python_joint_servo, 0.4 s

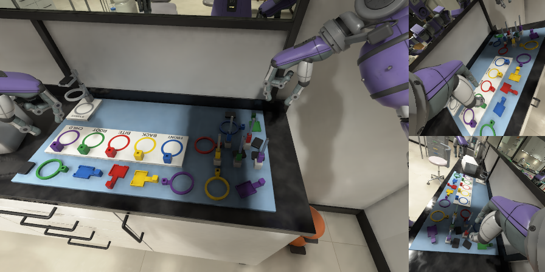R joints 72 31 -31 84 86 -101 -28, 485 -130 220, -19 5 -98, 30 95 -1, 17, tips 15 24 124, 15 69 125, 6 44 74, -10 40 66. L joints 62 105 -50 120 110 -50 -20, 351 370 215, 0 1 -100, -84 54 0, 17, tips 15 -24 124, 15 -69 126, 6 -44 74, -10 -41 66. Torso joints 519. Base. Head 6 49. Camera 106 8 497, 65 7 -75, 10 -99 0
right.servo_j([1.262, 0.536, -0.539, 1.469, 1.500, -1.757, -0.481])
right.gripper.move(0.017)
right.move_thumb(0.015, 0.024, 0.124)
right.move_index(0.015, 0.069, 0.125)
right.move_middle(0.006, 0.044, 0.074)
right.move_ring(-0.010, 0.040, 0.066)
left.servo_j([1.075, 1.838, -0.877, 2.097, 1.918, -0.864, -0.342])
left.gripper.move(0.017)
left.move_thumb(0.015, -0.024, 0.124)
left.move_index(0.015, -0.069, 0.126)
left.move_middle(0.006, -0.044, 0.074)
left.move_ring(-0.010, -0.041, 0.066)
torso.move(0.519)
base.move(0.000, 0.000, 0.000)
head.move(0.104, 0.853)

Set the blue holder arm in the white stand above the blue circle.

right.servo_j([1.349, 0.247, -0.682, 1.022, 1.447, -1.723, -0.820])
right.gripper.move(0.016)
right.move_thumb(0.015, 0.025, 0.125)
right.move_index(0.015, 0.070, 0.126)
left.servo_j([1.076, 1.839, -0.878, 2.098, 1.920, -0.863, -0.343])
left.move_index(0.015, -0.069, 0.125)
left.move_middle(0.006, -0.044, 0.075)
left.move_ring(-0.010, -0.041, 0.067)
head.move(0.102, 0.850)
